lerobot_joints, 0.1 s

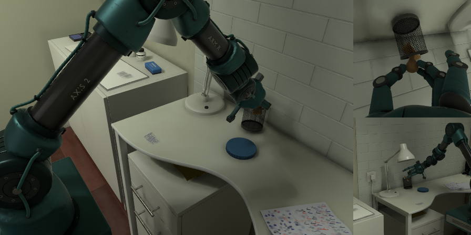R joints 11 40 106 -26 -14 -101, 756 1 138, 76 28 -59, -19 96 21, 22, tips 0 -22 144, 35 78 145, 12 18 146, -12 18 147, -35 78 145. Camera 47 -533 628, 47 68 -56, 82 -57 0
{"j1.pos": 10.9, "j2.pos": 39.8, "j3.pos": 106.1, "j4.pos": -25.6, "j5.pos": -14.0, "j6.pos": -101.4, "grip.pos": 17, "thumb_x.pos": 0.0, "thumb_y.pos": -22.0, "thumb_z.pos": 144.0, "index_x.pos": 34.5, "index_y.pos": 77.8, "index_z.pos": 145.3, "middle_x.pos": 11.5, "middle_y.pos": 18.1, "middle_z.pos": 146.1, "ring_x.pos": -11.5, "ring_y.pos": 18.1, "ring_z.pos": 146.6, "little_x.pos": -34.5, "little_y.pos": 77.7, "little_z.pos": 144.6}

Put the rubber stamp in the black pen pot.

{"j1.pos": 9.4, "j2.pos": 39.9, "j3.pos": 103.3, "j4.pos": -22.2, "j5.pos": -8.4, "j6.pos": -99.3, "grip.pos": 6, "thumb_x.pos": 0.0, "thumb_y.pos": -16.3, "thumb_z.pos": 142.1, "index_x.pos": 34.5, "index_y.pos": 77.5, "index_z.pos": 145.5, "middle_x.pos": 11.5, "middle_y.pos": 13.5, "middle_z.pos": 145.3, "ring_x.pos": -11.5, "ring_y.pos": 13.9, "ring_z.pos": 145.5, "little_x.pos": -34.5, "little_y.pos": 77.7, "little_z.pos": 144.5}
